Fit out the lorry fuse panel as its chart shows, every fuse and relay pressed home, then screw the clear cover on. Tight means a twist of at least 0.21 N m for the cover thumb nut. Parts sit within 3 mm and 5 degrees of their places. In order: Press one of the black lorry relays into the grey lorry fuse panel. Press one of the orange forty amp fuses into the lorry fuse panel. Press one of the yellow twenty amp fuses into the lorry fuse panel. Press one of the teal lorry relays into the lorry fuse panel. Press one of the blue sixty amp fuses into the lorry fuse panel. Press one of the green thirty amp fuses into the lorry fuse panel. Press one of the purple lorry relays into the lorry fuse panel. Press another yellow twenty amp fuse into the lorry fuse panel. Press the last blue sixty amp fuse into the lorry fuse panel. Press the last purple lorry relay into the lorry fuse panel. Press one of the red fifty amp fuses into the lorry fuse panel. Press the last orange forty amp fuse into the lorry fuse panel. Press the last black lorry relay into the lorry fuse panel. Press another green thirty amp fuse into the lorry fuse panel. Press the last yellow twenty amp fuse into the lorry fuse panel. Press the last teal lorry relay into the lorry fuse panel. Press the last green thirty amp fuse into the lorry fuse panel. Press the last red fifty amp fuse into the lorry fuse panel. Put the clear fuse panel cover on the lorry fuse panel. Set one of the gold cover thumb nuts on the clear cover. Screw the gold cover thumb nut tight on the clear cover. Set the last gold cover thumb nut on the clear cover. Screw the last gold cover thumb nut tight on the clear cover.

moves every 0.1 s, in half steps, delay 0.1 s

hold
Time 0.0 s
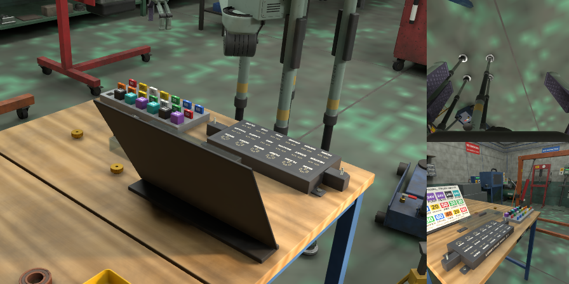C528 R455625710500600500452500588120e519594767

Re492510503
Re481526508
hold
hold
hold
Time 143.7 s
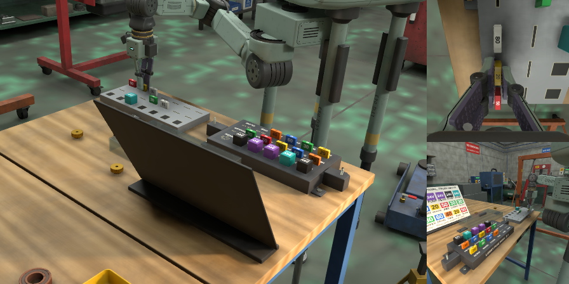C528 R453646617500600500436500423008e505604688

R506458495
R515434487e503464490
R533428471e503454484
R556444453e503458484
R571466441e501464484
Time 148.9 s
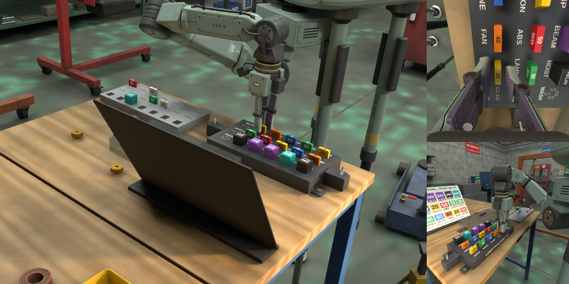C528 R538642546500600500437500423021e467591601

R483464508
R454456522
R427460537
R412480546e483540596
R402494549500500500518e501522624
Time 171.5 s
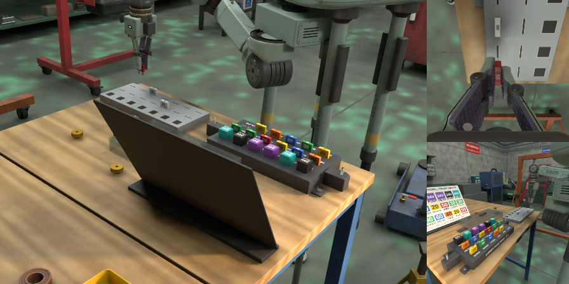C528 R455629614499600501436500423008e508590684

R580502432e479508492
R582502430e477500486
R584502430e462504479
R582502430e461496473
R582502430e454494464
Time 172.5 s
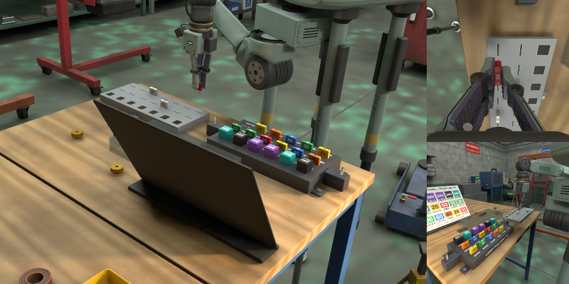C528 R500628578499600501436500423008e486586663

R584502430e427496388
R584502430e430502374
R578506433e439508365
R574512435e449516360
R561526448e463520385
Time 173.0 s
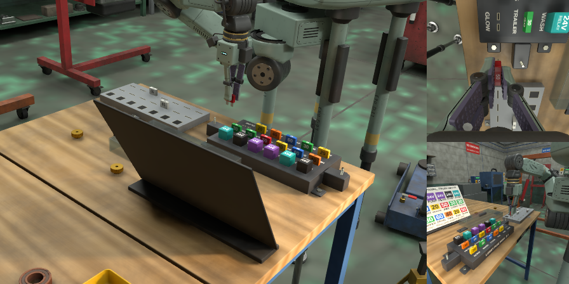C528 R522629560499600501437500423008e470586628

R541540466e475526420
R521538484e479532452
R505526493e484530477
R500514498e491520491
R500504500
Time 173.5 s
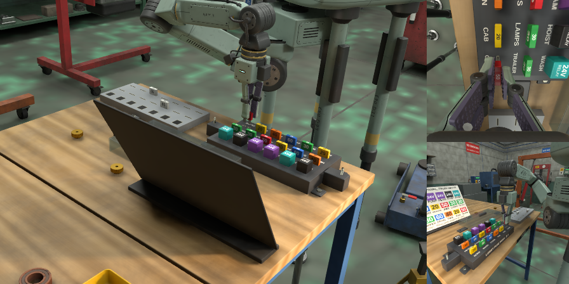C528 R529637554500600500437500423008e465592615

hold
hold
R500504500
R500512500
R500520500
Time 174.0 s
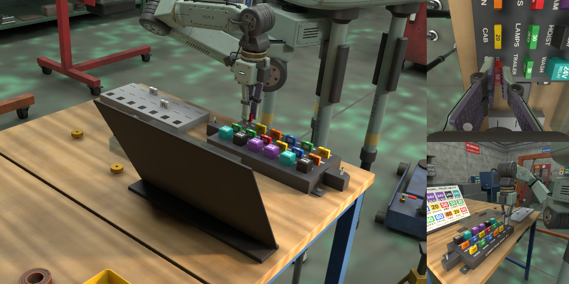C528 R530638554500600500436500423008e465593615

R500528500
R500536500
R500540500
R500534500
R500534500
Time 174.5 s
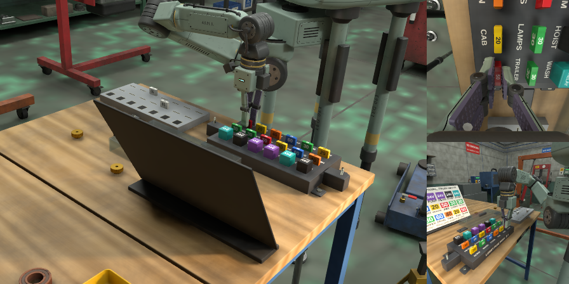C528 R530642554500600500436500423008e464594615

hold
hold
R500516500
R500500500e500496504
R500496500e502492504
hold
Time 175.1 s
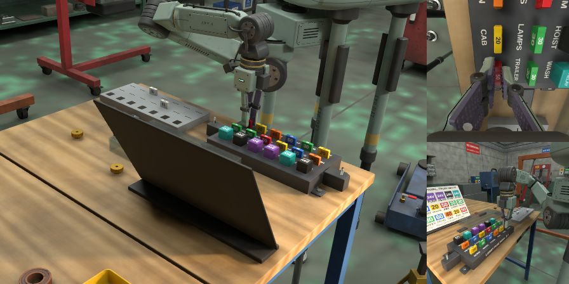C528 R530642554500600500437500423008e464594615

hold
R500496500500500500513
hold
hold
hold
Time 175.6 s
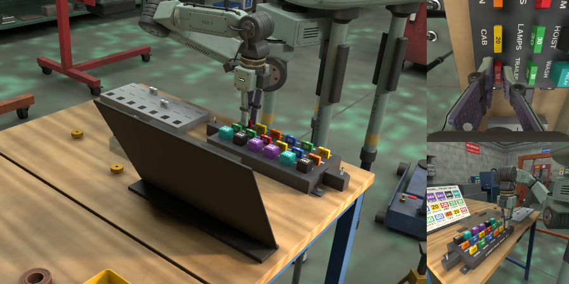C528 R530642554500600500436500423020e465594615

hold
hold
R500498500
R500486500
R496472498
R478460484
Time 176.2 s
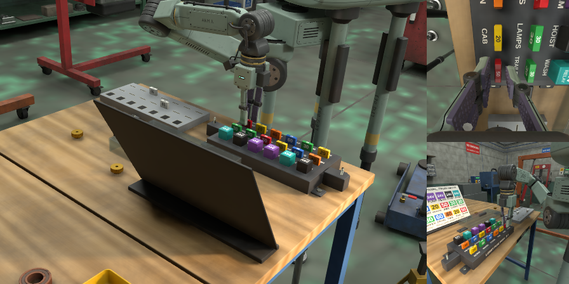C528 R529639553500600500437500423021e465593615

R459452470500500500521
R439464453e500500496
R425482445
R416494441
R416500439e492518483
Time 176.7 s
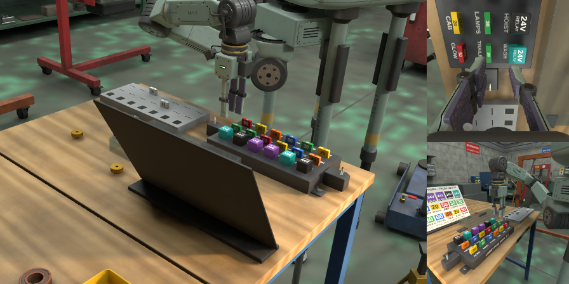C528 R512631541501600501437501423041e464595613

R418502439e496510480
R416502437e496510476
R416504437e497512470
R418506441e497512470
R431512450e498510474
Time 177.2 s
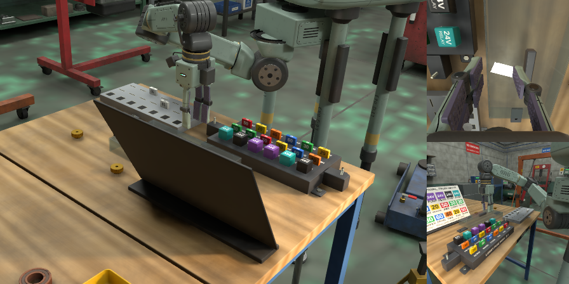C528 R490631525501600501437501423042e463598606

R448518461
R472522477
R491522493
R500514500
R500504500
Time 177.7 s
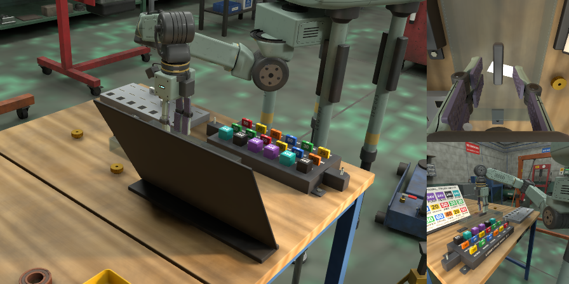C528 R483636519500600500437500423042e462601603

hold
hold
R502514500500502502500e503488510
R502530500500504502500e505480516
R500530500e503488512
R500520500e499502508
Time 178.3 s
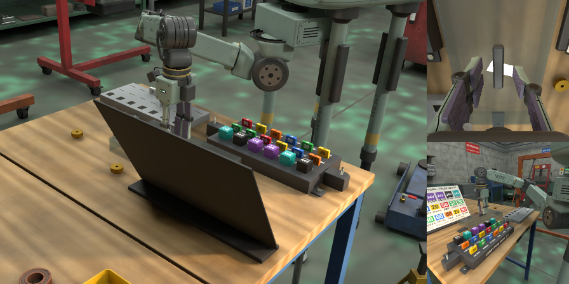C528 R483640519499600500435500424042e463599605

R500510498e498504502
hold
R500500500
R500500500500500500460
R500500500500500500460
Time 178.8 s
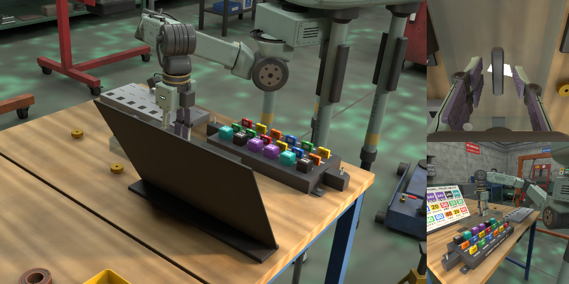C528 R483642519499600500435500424042e463599605

R500500500500500500460
hold
hold
hold
hold
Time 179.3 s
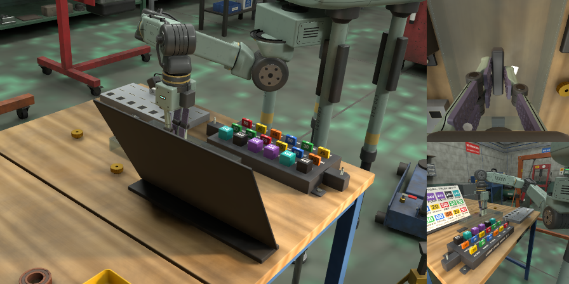C528 R483642519499600500435500424016e463599605

hold
hold
hold
R500498500
R500486500
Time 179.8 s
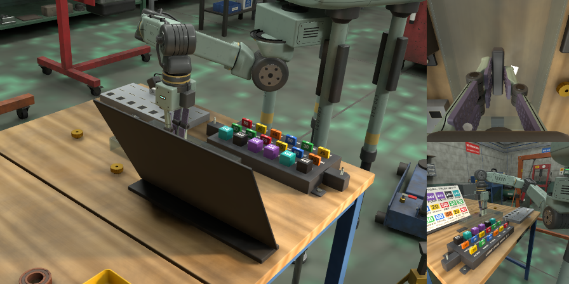C528 R483642519499600500435500424015e463599605

R500470500
R500440500
R508418499e516460495
R537418505e519454492
R569430508e521456490
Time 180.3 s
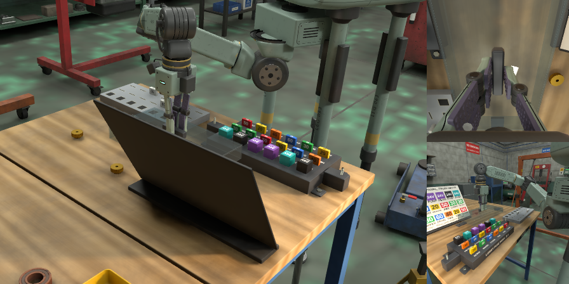C528 R485628519500600500435500424015e466591603

R593460509e517466488
R603486511500498498500e515474485
R612498512e514478481
R614500514
R612500514e510500453
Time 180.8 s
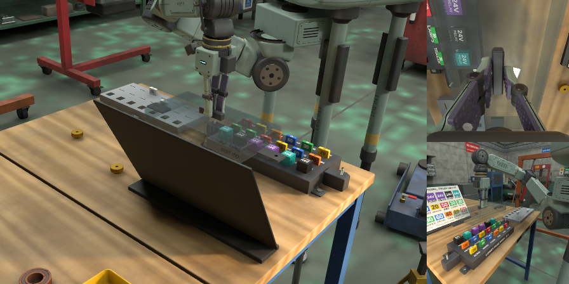C528 R511621522499600500435499424015e471584598

R610500512500498498500e509506443
R608500512e512512431
R597502511e516506436
R577512509
R555522507e510510461
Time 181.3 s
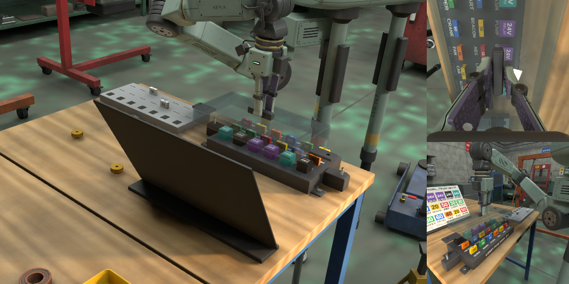C528 R539622526499600500436499423015e474584583

R528524503e499524468
R508520499500498498500e494528478
R500512500
hold
R500498500
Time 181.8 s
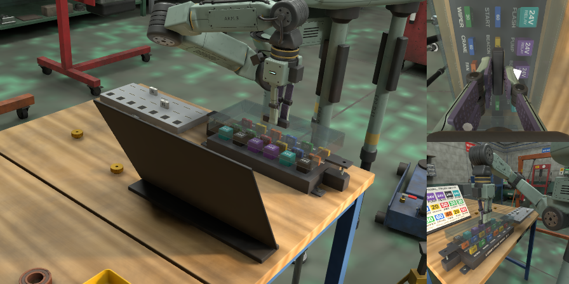C528 R544627527500600500437500423015e474589579

hold
hold
R502500500
R502506498502502502500
R502512498
R500516500500500500500
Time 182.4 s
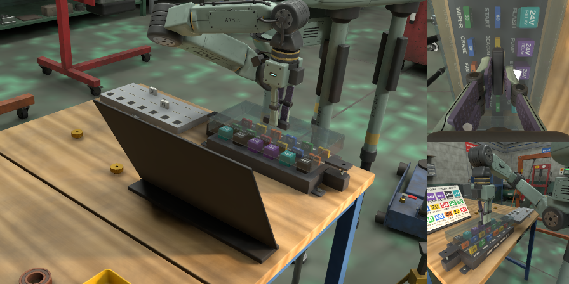C528 R545629526499600501436500423015e474589578

R500518502
R500516500
R500512500
R500508500
R500504500
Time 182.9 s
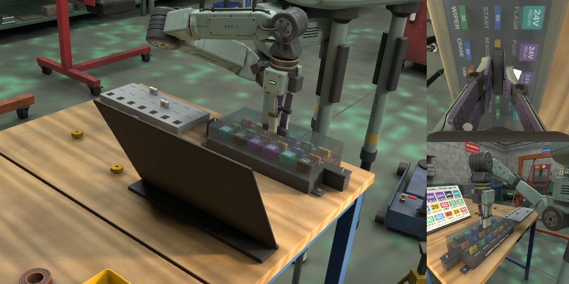C528 R545633526500600500436500423015e473591578

hold
hold
R500500500500500498516
hold
hold
hold
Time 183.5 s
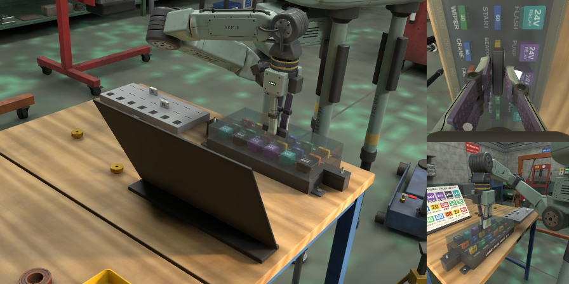C528 R545633526500600500436500423025e473592578

hold
hold
R500498500
R500486500
R494472501
R464466505
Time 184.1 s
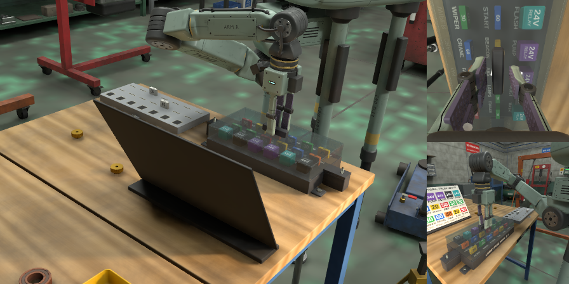C528 R544631526500600500436500423032e473591578

R429470511500498500500
R405482515500496500500e468524563
R395494516500496502500e471512581
R393500516500496502500e478504586
R391500516500496502516e484502584
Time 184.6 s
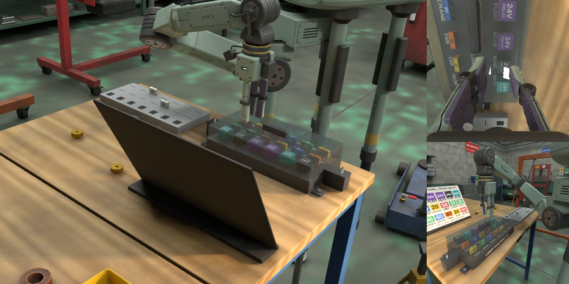C528 R522626529500600500438500421032e466595596

R393500516500496500500e491494581
R391500518500496502500e497492579
R395500518500496502500e495506559
R391500516e499504554
R391502516500498502500e505494550
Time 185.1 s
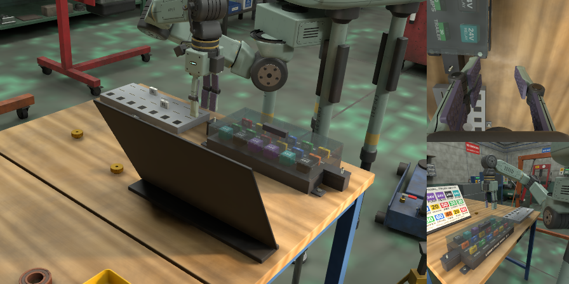C528 R493626534500600500441500419048e464595615

R391500516500496502500e504500540
R395500516500496502500e501506528
R393500516500496502500e507490528
R391500516500496502500e508486521
R391498516500496502500e501500508
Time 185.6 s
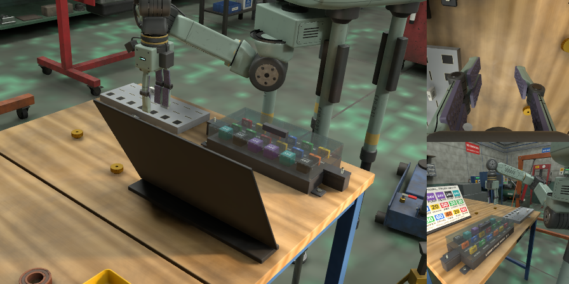C528 R464626538500600500444500417048e465594624

R391500514e496512498
R393504514500496502500e495512492
R395512514e493516487
R397524514500496502500e490520483
R409544510e491524489
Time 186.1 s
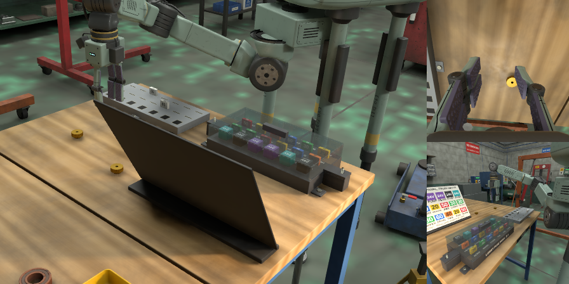C528 R434627542501600500447501415048e463598621

R419562510498498502500e489532495
R444570505498498502500e488536497
R468566501500498502500e492534505
R488548497
R498532498
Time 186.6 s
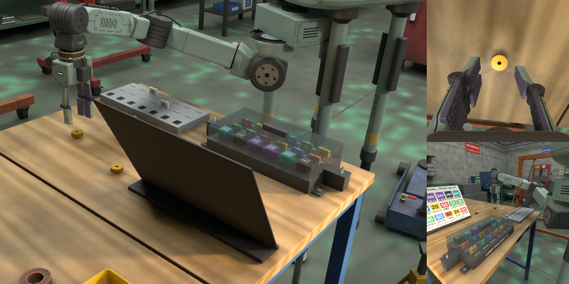C528 R418643544500600500449500414048e461606621

R500516498
hold
hold
hold
R504512500
R504524500
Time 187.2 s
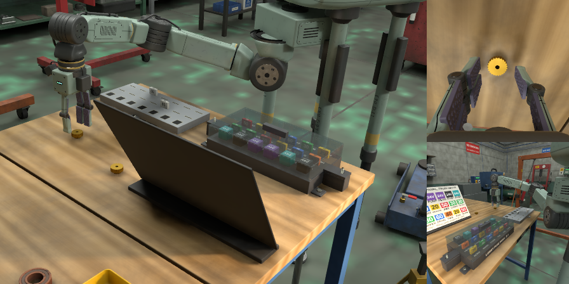C528 R418646544500600500449500414048e460608621

R502526500
R500520500
hold
R500504500
R500500500500500500460
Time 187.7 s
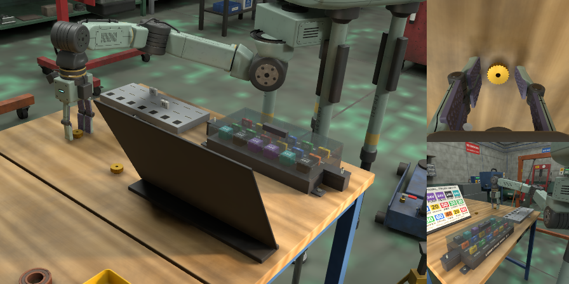C528 R419651544500600500449500414048e460611622

R500500500500500500460
R500500500500500500460
R500500500500500500460
R500500500500500500464
hold
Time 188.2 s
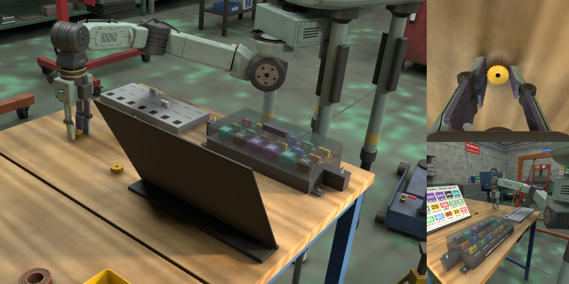C528 R419652544500600500449500414029e460611622

hold
hold
hold
hold
R500496500
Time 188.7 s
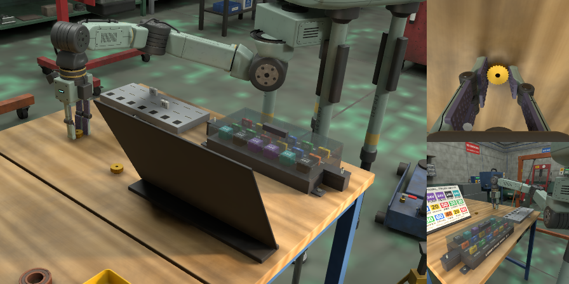C528 R419652544500600500449500414028e460611622

R500484500
R504466500
R514440501e508464497
R526420504e512452501
R549414508500498500500e513454509
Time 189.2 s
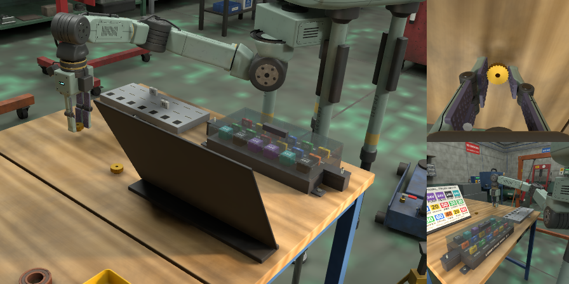C528 R421642544499600500449500414028e462604622

R569422510e514462521
R585442510500496498500e515470529
R599458511e513480533
R606478512502496498500e511488535
R606492514502496498500e511492533
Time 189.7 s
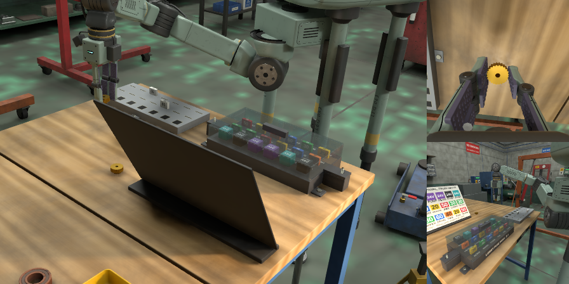C528 R442625547499600500451499413028e465596630

R610500514502496498500e511494531
R610500514500496498500e511492527
R612500514500496498500e510490523
R610500514500496496500e507492513
R612502514502496496500e507488507
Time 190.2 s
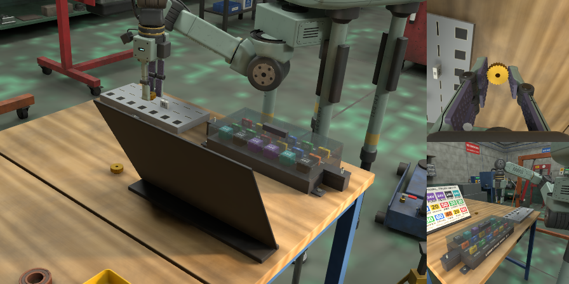C528 R472625551498600500454499411028e468594637

R610502512502496498500e508482503
R608502512500496498500e510480499
R606502512500496498500e508480495
R591516512500496496500e505486491
R573532509
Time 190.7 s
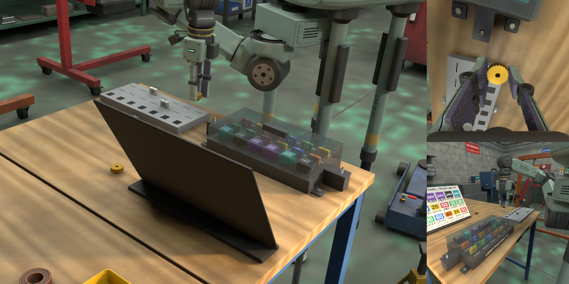C528 R501625555498600500458500409028e471588637

R543544504
R516546501
R502536500
R500522500
R500510500
